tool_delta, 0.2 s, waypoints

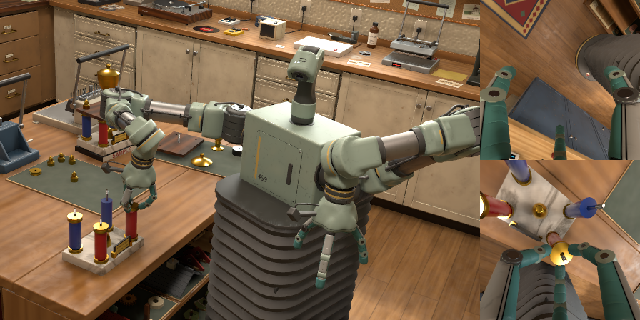R -223 872 1560, -17 97 20, 40 -12 91, 31, tips 0 -23 146, 21 11 146, -20 12 145. L 249 717 1109, 0 100 0, -69 0 73, 142, tips 0 82 147, 71 -41 147, -71 -41 147. Base. Camera 1019, 4 41 91, 100 -9 0

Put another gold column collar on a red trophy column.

R498500505500500500507t500497500i504502500m497502500 L500500500500500500500 B500500500
